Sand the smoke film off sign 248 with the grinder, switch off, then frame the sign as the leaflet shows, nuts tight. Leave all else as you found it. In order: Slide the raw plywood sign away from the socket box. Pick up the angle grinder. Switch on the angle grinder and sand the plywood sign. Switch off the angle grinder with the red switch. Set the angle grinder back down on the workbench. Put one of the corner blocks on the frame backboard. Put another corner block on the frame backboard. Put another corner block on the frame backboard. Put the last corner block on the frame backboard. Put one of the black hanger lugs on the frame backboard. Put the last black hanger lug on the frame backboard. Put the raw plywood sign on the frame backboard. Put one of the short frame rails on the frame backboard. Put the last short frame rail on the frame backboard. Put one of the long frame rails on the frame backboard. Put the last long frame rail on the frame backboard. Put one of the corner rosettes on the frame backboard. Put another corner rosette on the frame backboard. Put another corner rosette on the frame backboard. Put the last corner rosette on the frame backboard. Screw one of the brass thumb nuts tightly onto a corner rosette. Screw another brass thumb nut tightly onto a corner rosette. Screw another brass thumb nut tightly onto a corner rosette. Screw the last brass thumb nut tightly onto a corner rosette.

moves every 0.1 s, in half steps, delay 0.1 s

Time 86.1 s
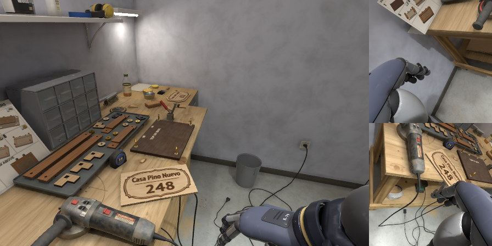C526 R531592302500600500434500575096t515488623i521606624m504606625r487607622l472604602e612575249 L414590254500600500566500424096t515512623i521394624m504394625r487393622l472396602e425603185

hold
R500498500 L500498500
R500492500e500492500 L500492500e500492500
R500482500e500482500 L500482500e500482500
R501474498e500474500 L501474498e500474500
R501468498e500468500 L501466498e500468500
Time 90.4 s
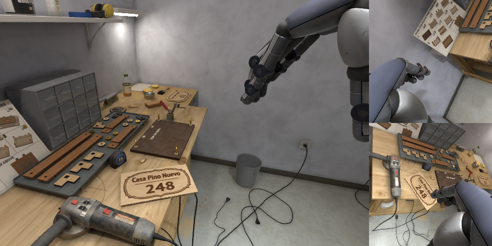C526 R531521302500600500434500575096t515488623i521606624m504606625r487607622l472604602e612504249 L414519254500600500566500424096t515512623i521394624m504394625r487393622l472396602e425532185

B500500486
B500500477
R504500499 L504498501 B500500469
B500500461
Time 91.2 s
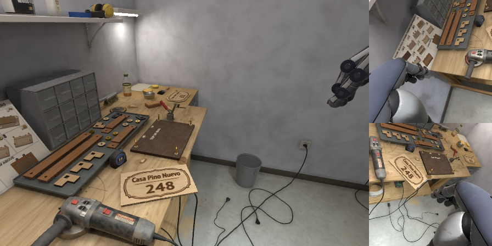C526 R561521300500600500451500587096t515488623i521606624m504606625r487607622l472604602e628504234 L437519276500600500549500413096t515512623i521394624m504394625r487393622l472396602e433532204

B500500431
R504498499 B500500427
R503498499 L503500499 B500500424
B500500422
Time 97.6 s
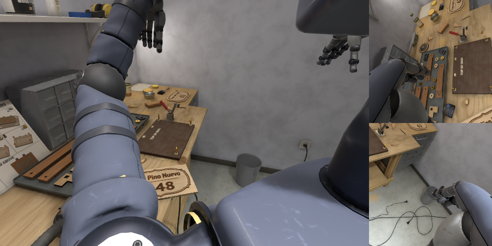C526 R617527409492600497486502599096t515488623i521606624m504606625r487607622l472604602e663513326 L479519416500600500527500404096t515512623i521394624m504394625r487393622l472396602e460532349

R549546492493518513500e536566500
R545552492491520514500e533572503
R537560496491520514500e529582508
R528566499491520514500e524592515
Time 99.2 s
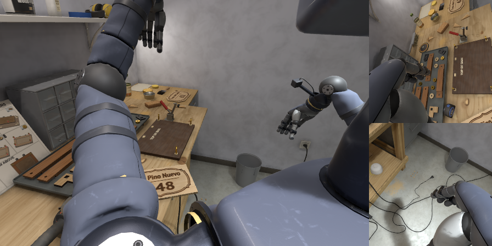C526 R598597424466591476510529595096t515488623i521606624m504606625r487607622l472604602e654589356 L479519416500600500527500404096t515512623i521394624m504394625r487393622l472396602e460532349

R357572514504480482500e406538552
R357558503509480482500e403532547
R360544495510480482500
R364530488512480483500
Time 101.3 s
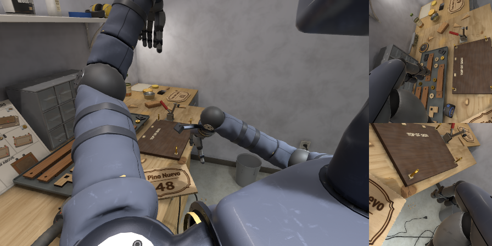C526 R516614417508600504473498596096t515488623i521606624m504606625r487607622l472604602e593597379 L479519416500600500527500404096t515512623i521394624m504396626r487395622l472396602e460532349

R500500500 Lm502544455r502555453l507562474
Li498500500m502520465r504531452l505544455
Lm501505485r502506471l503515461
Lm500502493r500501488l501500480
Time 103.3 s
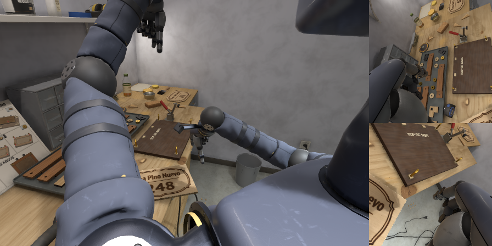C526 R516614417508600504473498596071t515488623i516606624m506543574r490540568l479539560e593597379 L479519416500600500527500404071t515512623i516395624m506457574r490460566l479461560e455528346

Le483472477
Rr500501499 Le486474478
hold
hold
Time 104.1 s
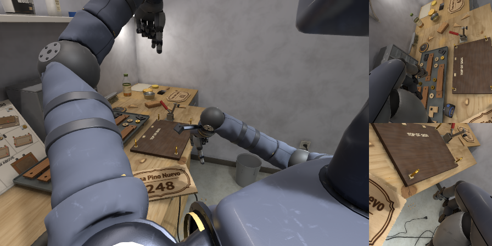C526 R516616417508600504473498596071t515488623i516605624m506543574r490540566l479539560e593598378 L479521416500600500527500404071t515512623i516395624m506457574r490460566l479461560e450523340

R498562499t500513501i500489500 L465588484t500487501i500512501e435558479
R498538499 L464598483499500502500
R500512500 L465598479499500502500t500496499
Rt500497499i500499500 L467598480499500502500t500502499i499500500
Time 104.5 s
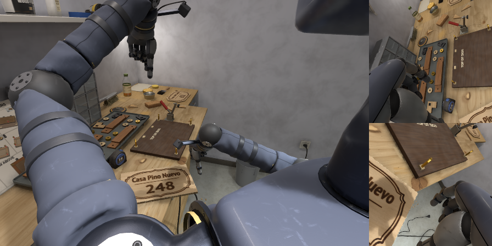C526 R516629417508600504473498596048t515503626i516590625m506543574r490540566l479539560e595603375 L472539413498600500527501404048t515497626i516409626m506457574r490460566l479461560e437536337

Rt500502500i500490500m500500499r500500499l500501499 L466596482499500502500t500498501i500510500m500500499r500500499l500500499
Rt500501499i500499500m500501500r499500500 L466596482t500499499i500501499m500499500r499500500l501500500
Rt500506500i500493500r500500499 L464598481499500502500t500490500i500507500m500500499r500500499l500500499e461550461
Rt500500499i500505500m500500501r500500501 L466598482499500504500t500503499i500495500m500500501r500500501l500500501e464544458
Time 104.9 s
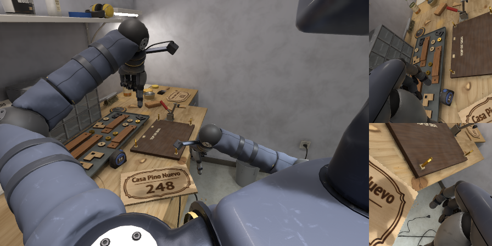C526 R516629417508600504473498596045t515504625i516586625m506544574r490540566l479539559e595603375 L463564408497600500527501404044t515495625i515415626m506456574r490460566l479461559e424553327

L467596480t500502500
L469598481499502502500
L468598482l501500500
L468598482499500502500
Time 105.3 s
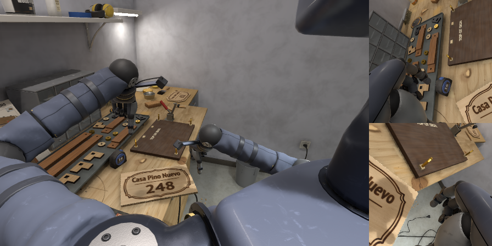C526 R516629417508600504473498596047t515504624i516589625m506543574r490540567l479539559e595604375 L455586404494600500526501404047t515496625i515411626m506457574r490460566l478461560e417563317

L468598482
L468598482499500502500e485532459
L468598482e487528459
L468598482501500503500e490530463
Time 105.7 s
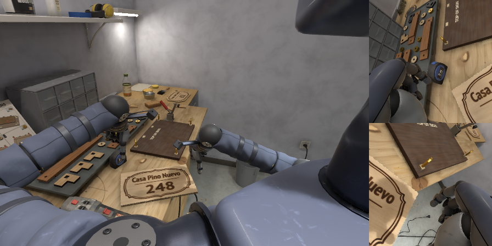C526 R516629417508600504473498596047t515504624i516589625m506543574r490540567l479539559e595604375 L449605400493600499526501404047t515496625i515411626m506457574r490460566l479461560e414570310

L471596481e493530466
L476576485499500502500
L482554490
L491528495
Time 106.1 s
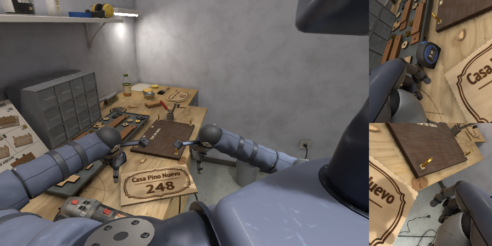C526 R516629417508600504473498596047t515504624i516589625m506543574r490540567l479539559e595604375 L442625397492600499526501404047t515496625i515411626m506457574r490460566l479461560e412576303

L498508499
hold
hold
R501514498 L500512500
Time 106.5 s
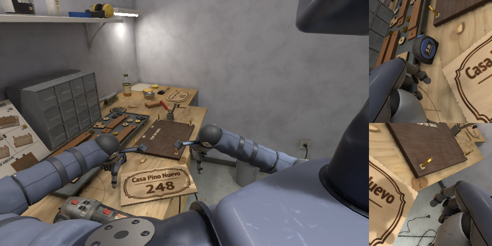C526 R516629417508600504473498596047t515504624i516589625m506543574r490540567l479539559e595604375 L441629396491600499526501404047t515496625i515411626m506457574r490460566l479461560e412577302

R501532498 L502530501
R500550500 L502548501502500501500
R500558500e508516488 L501558503
R498546499 L504548501
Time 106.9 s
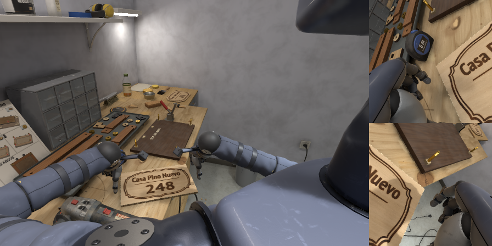C526 R516639417508600504473498596047t515504624i516589625m506543574r490540567l479539559e597607372 L441639397491600500526502404047t515496625i515411626m506457574r490460566l479461560e414581302

R498530499499500502500 L504530499
R496520499 L502520501
R499516497 L504518501
R499510497
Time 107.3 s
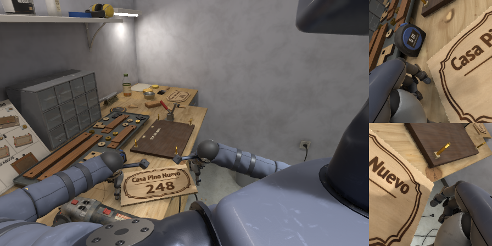C526 R516644416507600504473498596047t515504624i516589625m506543574r490540567l479539559e597609371 L442643397491600500526502404048t514497625i515411626m506457574r490460566l479461560e415583303

hold
R497502501 Lt502499500
L499510497t503498500
hold
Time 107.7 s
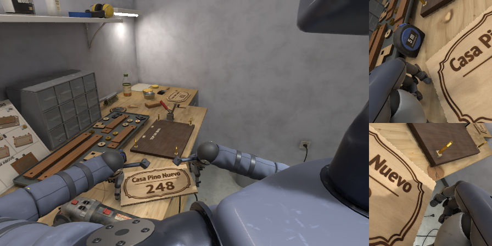C526 R516645416507600504473498596047t515504624i516589625m506543574r490540567l479539559e597609371 L442643397491600499526502404048t513497624i515411626m506457574r490460566l479461560e415583303

hold
R494498500 L506508500t504498500
R487496500 L512504502
R484494498 L516502503t504497500
R482494498 L511500504t502493501i500505500m500500499r500500499l500500499
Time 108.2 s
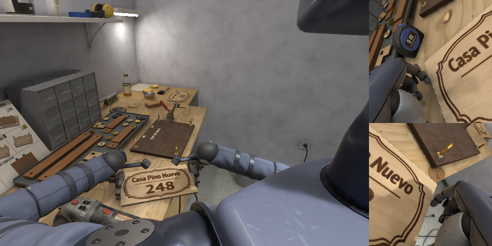C526 R514644416507600504473498596047t515504624i516589625m506543574r490540567l479539559e595609371 L443643397491600499526502404047t513496624i515411626m506457574r490460566l479461560e415583303

R467494510500492500500 L496500499502494501500t502494501m500500497r500500497l500500497
R448496520500484500500t503500501i501500500 L477500494502488501500
R436496524499482502500t504500501 L465500492501484498500t503498500i502502500m500500497r500500497e493488491
R434496526499482502500t506500501 L463500491501484498500t503499500i502501500m500500497r500499498l500500498e493488491
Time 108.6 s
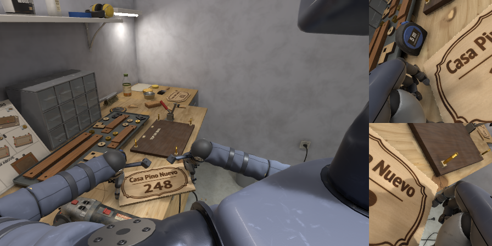C526 R509644419508600504469499595047t511504624i514589625m506543574r490540567l479539559e590607372 L441643397490600499532502405043t512493625i513413625m506457572r490460564l479461558e415584303

R434496526501480503500 L467500493502484501500t503500500i502500500m500500498
R436498524501480503500t507500500 L468500493502484501500t503501500m500499500
R436496524501480503500i503500500 L468500493501484498500i502500500m500500501r500500501l500500501
R437496522501482503500t508501500i503500501 L470500494501484498500i502499500m500500502
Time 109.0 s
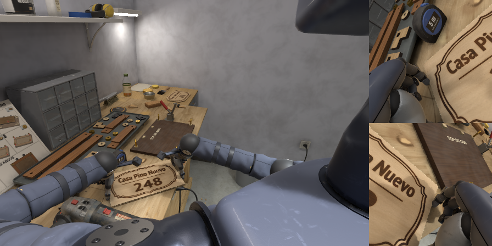C526 R495644426508600505455499589047t512504624i514589625m506543574r490540567l479539559e576601374 L431643394491600498545502411044t512494624i514413625m506456570r490459562l479460556e413582300

R456496512 L482500498i501499500r500500502l500500502
R481498500499496502500t509503501i503500501 L497500501t503501500m500500502
R496498499t506503500i502499500r500500499 L501500498500500500500
R504498501t503508500i501493500m500500498r500500498 L495498496
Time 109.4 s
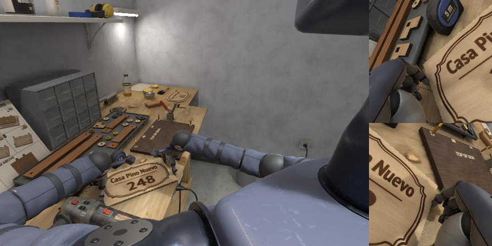C526 R489644429508600505450499586048t513503624i515590626m506543574r490540567l479539559e572599374 L427643393491600497551502414044t512494624i513412625m506457572r490459564l478461558e413582299

R509498505t501516500i500485500m500500497r500500497l500500497 L489498494r500501501
R511494506t501520499i501481499m500500497r500500497 L486494491l501500501
R509476505t499494500i499506500m500500502r500500501l500499501 L490476492t500502500i500499500m500500502r500500502
R508454503l500500502e510480514 L497454497l500500501
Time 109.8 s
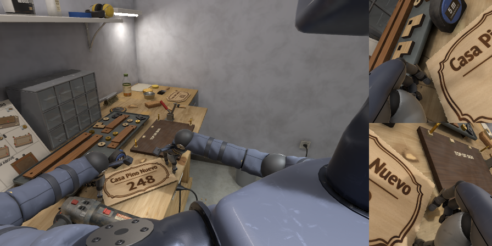C526 R490643430507600505449499586027t516517624i516576626m506543572r490540564l479540557e574599374 L425643392491600497551502414045t515494624i515412625m506456572r490460565l479461558e412581297

R506444502i499514500m500500502l500500502 L500444500t500501500r500500501
R504448501l500500501 L500448500
R500468500 L500468500
L498490499
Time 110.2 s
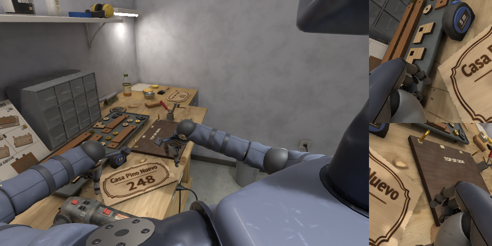C526 R491632431506600506449498586046t515505624i515589626m506543574r490540566l479539559e575595377 L424632392491600497551502414046t515496624i515411625m506457574r490460566l478461559e411577296

hold
L500500500
R503498499 L501496498t500504500i500496500
R520492492500498500500 L501478498t500512500i500488500
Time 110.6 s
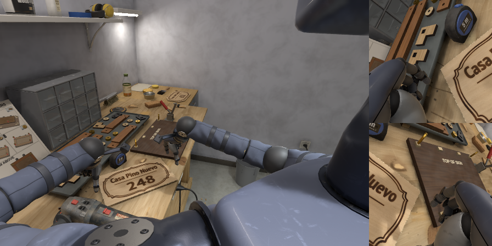C526 R491631431507600505449499586046t515504624i515589626m506543574r490540566l478539560e575594377 L424631392491600497551502414046t515496624i515411625m506457574r490460566l478461559e411577296

R541484487 L500454500t500515499i500487499
R567474479499496502500 L502426501t500512498i501489498
R584466472 L504408499t500506499e493466502
R592462469497494501500 L506404496500502500500
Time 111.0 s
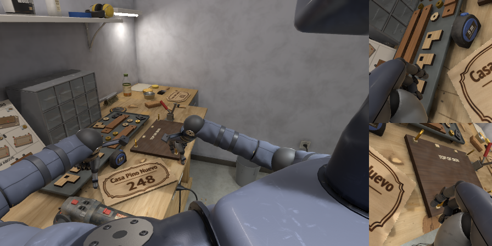C526 R499628428506600506448498585046t515504624i515589626m506543574r490540566l478539560e585596378 L424621392491600497551502414067t515510624i515398625m506457574r490460566l478461559e410574296

R592462469497494501500e592498503 L506414489500506500500
R589462470497494501500 L510440476501514498500i500499500
R589462470496494501500 L518466462501524496500
R590462468496494501500 L523484453503530497500
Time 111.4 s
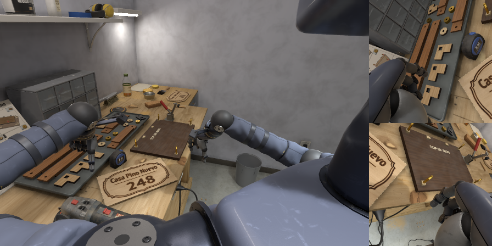C526 R520619421504600505444498583046t515504624i515589626m506543574r490540566l478539560e606597378 L426603389492600498546502411072t515512623i515394624m506457574r490460566l478461559e408567294

R590462468 L527494446504532495500
R592462469497496501500 L529498442502534494500
R592462469497494501500 L528498444502536494500
R592462469496494501500 L527500446502534494500
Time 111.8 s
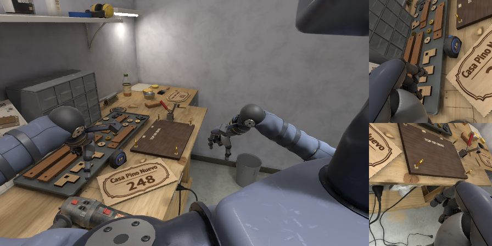C526 R542610413502600504441498581046t515504624i515589626m506543574r490540566l478539560e630594373 L432601376495600503519504402072t515512623i515394624m506457574r490460566l478461559e406563275

R589462470496494501500 L527500446502534494500
R589462470497494501500e589460459 L528502444500534494500
R591462470497494501500 L527504446500534494500
R591462470 L524516451502530494500
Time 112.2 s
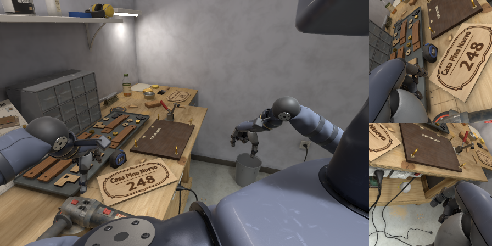C526 R559603407501600503438499578046t515504624i515589626m506543574r490540566l478539560e644588366 L438601365499600504497504400072t515512623i515394624m506457574r490460566l478461559e407559264

R590462468497496501500 L520528460501524496500
R589462470496494501500 L510540478499514497500
R586464471496494501500 L503544492
R569472478497496501500 L500530500
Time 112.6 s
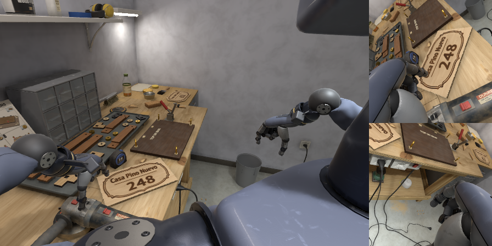C526 R579594400501600501435499576046t515504624i515589626m506543574r490540566l478539560e664576351 L442607357502600505479505402072t515512623i515394624m506457574r490460566l478461559e408556256

R550478484
R526488492
R507496498500498500500
hold
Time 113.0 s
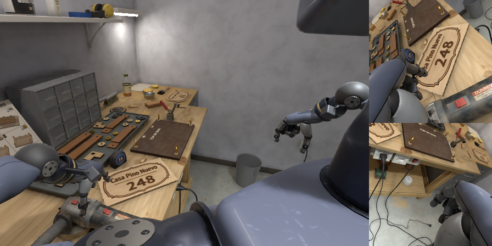C526 R591589396500600501433499575046t515504624i515589626m506543574r490540566l478539560e673561337 L443611356503600505479505402072t515512623i515394624m506457574r490460566l478461559e408557256

L499500502
hold
hold
Rt505502501i500504499m500500501
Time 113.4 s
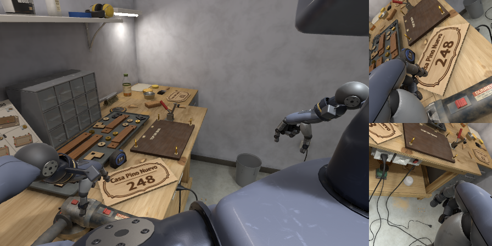C526 R591589396500600501433500574046t515504624i515589626m506543574r490540566l478539560e673560337 L442611357503600505479505402072t515512623i515394624m506457574r490460566l478461559e408557256

Rt532520499i502518496m500499515r500499505l500500501
Rt553545487i505532490m498529545r498509535l500499513
Rt550568468i508541479m497581544r494551554l493522540
Rt518576454i509534478m499602515r493595532l483565537
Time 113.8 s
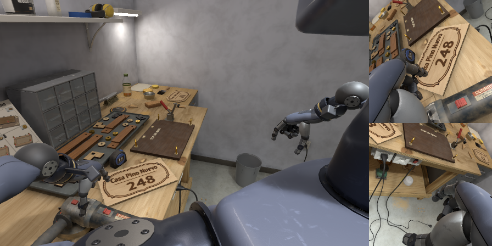C526 R591589396500600501433500574039t546522624i517607622m506545594r490539576l479538563e673561337 L442611357503600505479505402072t515512623i515394624m506457574r490460566l478461559e408557256

Rt489560460i507521483m501577487r495589501l479578513
Ri504510491r498556478l486561487
Rt487511494i501502498m500507494l496525485
Rt497496507i501493507m500477513r500497502l500506495
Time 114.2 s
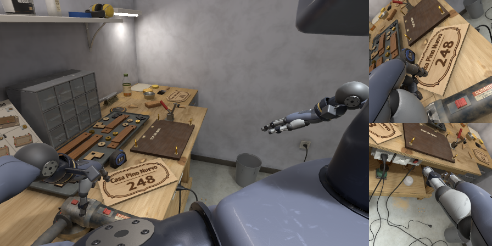C526 R591589396500600501433499574028t562601575i526641599m504646609r483636606l459613594e673561337 L442611357503600505479505402072t515512623i515394624m506457574r490460566l478461559e408557256

Rt494488514i502483515m500421512r503447520l503478513
Rt486482517i503478517m501397473r506404497l512435509
Rt477481513i501477515m501423445r506410455l518420476
Rt482488506m501470449r505450442l514445453
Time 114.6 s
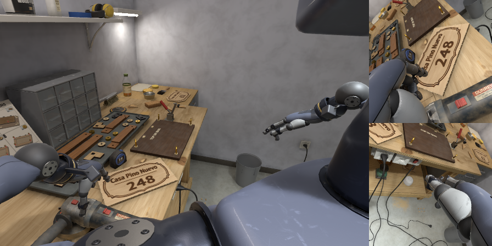C526 R591589396500600501433500574000t552592588i529627612m505569619r485587620l464593603e673561337 L442611357503600505479505402072t515512623i515394624m506457574r490460566l478461559e408557256

Rt489493502i500491504l508481461
Rt497498500i500496501m500500493r500500488l503500483
Rt499498501m500501495r500501494l501501495
Rt500498500m500501496l500501496 Lm500500501
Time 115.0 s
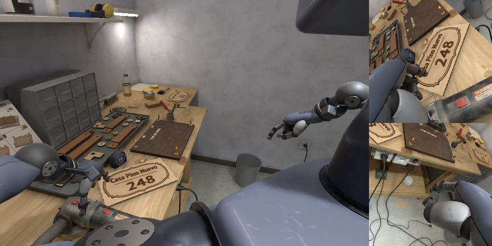C526 R591589396500600501433500574000t533580594i529610621m505540567r490537562l478537557e673561337 L442611357503600505479505402072t515512623i515394624m506457574r490460566l478461559e408557256

Rr500500498l500500498 Li502500500m500499511r500501505l501501501
Rr500500499 Li504500500m499489532r499499524l502504513
Li505500500m498461546r496474550l499491538
Lm498441537r496447550l493459547
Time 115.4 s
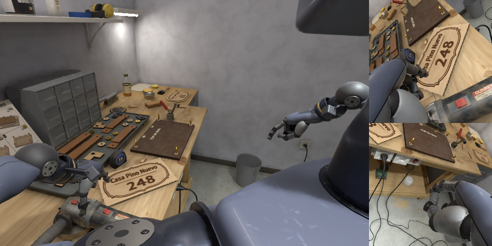C526 R591589396500600501433500574000t533578594i529610621m505540564r490538559l478537555e673561337 L442611357503600505479505402071t515512623i517396625m506456588r490462574l479463562e408557256

Lm499449518r498437529l490437530
Lm500476502l494449507
Lm500491499r501481498l499474495
Lm500496500r501493498l501488494
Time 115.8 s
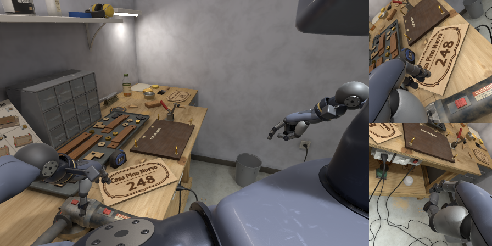C526 R591589396500600501433500574000t533578594i529610621m505540564r490538559l478537554e673561337 L442611357503600505479505402096t515512623i520399626m504397625r487400623l471407608e408557256

Lr500497499l501494497
Ll500496498
hold
hold
hold
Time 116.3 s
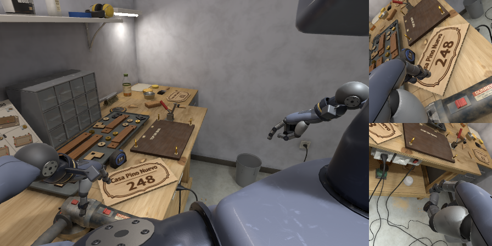C526 R591589396500600501433500574000t533578594i529610621m505540564r490538559l478537554e673561337 L442611357503600505479505402096t515512623i521399626m504393625r487394622l472396602e408557256

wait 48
L498520499
L498544499
L499564497
L499574497
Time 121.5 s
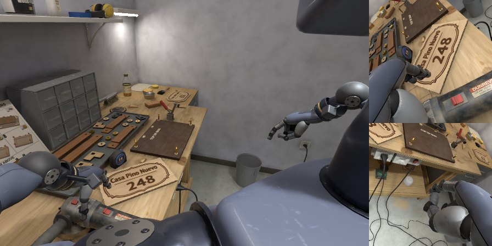C526 R591589396500600501433499574000t533578594i529610621m505540564r490538559l478537554e673561337 L442617357503600505479505402096t515512623i521399626m504393625r487394622l472396602e408557257

L498576499
L500572500
L500556500
L500536500
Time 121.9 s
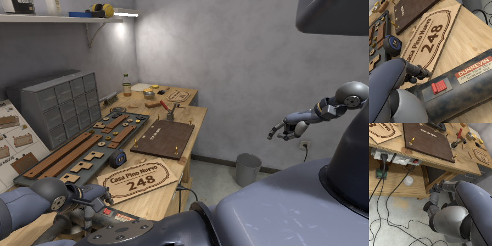C526 R591589396500600501433499574000t533578594i529610621m505540564r490538559l478537554e673561337 L442634356503600504478505402096t515512623i521399626m504393625r487394622l472396602e407561260

L500516500
L501504498
hold
hold
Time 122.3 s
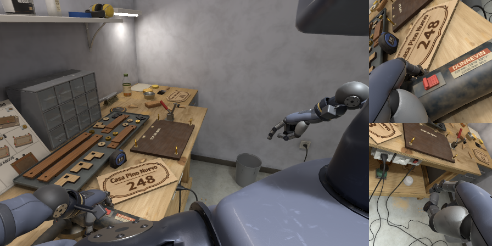C526 R591589396500600501433500574000t533578594i529610621m505540564r490538559l478537554e673561337 L442637356503600505478505402096t515512623i521399626m504393625r487394622l472396602e407562261

hold
Lt500493502i501500500m500503500r500503500l500502501
Lt500484502i500508500m500511500r500511500l500508504
Lt500484501i500509500m500512500r500512500l500508504
Li500508499m500512500r500512500
Lt500492499i500508499m500512500r500512500l501504502
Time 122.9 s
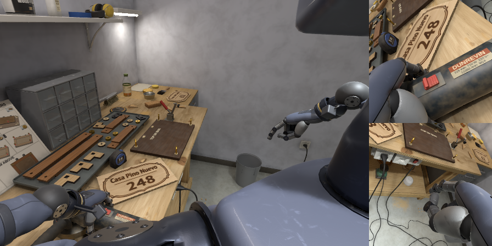C526 R591589396500600501433500574000t533578594i529610621m505540564r490538559l478537554e673561337 L442637356503600505479505402079t515499625i521407626m504403625r487403622l472402606e407562261

Lt500488500i500510500m500512500r500512500
Lt500486500i500511500m500512500r500512500l501500500
Lt500488500i500511500m500512500r500512500l500497499
Lt500502500i500511500m500512500r500512500
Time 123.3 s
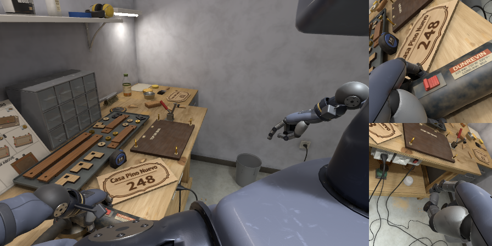C526 R591589396500600501433500574000t533578594i529610621m505540564r490538559l478537554e673561337 L442637357503600504478505403056t515489625i521418626m504417625r487418622l472403606e407562261

Li500499500m500512500r500499500
Lt501491499i500504499m500501499r500502499
Lt502475496i500509498m500501498r500503499l500499500
Lt503464492i500517496m500503497
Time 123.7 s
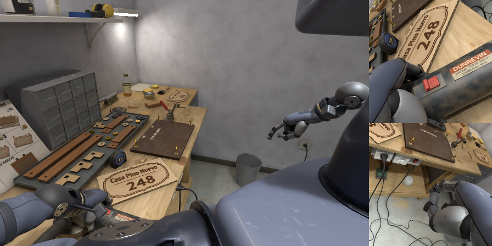C526 R591589396500600501433500574000t533578594i529610621m505540564r490538559l478537554e673561337 L442637357503600504478505403051t515490624i521421626m504426626r487421622l472401605e407562261

Lt502468493i500517497m500507498l500501501
L500498500t502468493i500520497m500510498r501505499l500503502
hold
L500490500t502468492i499519496
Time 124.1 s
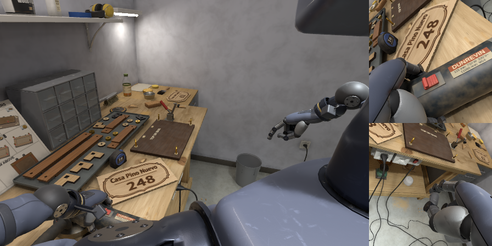C526 R591589396500600501433500574000t533578594i529610621m505540564r490538559l478537554e673561337 L442637357502600504478505403047t515486624i521423625m504425625r488421621l472401605e407562261

L501484498t502467492l501503501
L500470500
L502454501l500503501
L508444507l500503501
